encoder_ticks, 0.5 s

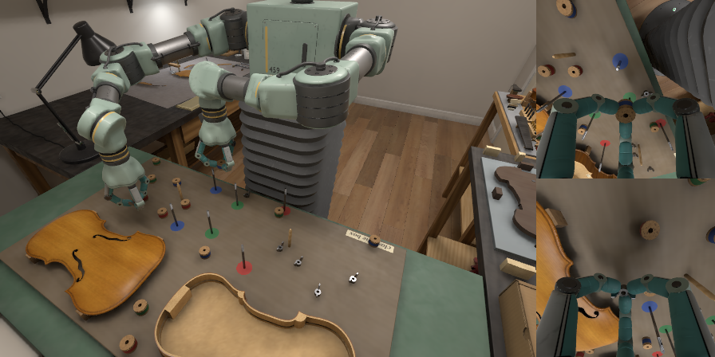R joints 78 36 -92 82 -127 96 66, 561 -232 888, 0 0 -100, -66 75 0, 11, tips 0 -16 132, 10 5 132, -12 6 132. L joints 87 3 -96 106 -126 102 -106, 375 -71 954, 0 0 -100, -100 -4 0, 21, tips 0 19 132, 16 -9 131, -16 -9 132. Torso joints 417. Base. Camera 848 338 1392, -69 -38 -62, -48 88 0
2940,2461,1006,2981,600,3140,2797,11,0,-16,132,10,5,132,-12,6,132,3042,2082,952,3258,612,3209,846,21,0,19,132,16,-9,131,-16,-9,132,417,0,0,2048

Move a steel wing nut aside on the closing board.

2944,2473,1005,2977,607,3140,2775,8,0,-15,131,9,5,131,-9,5,130,3037,1991,963,3180,610,3225,855,6,0,17,130,13,-8,130,-12,-8,130,414,0,0,2048
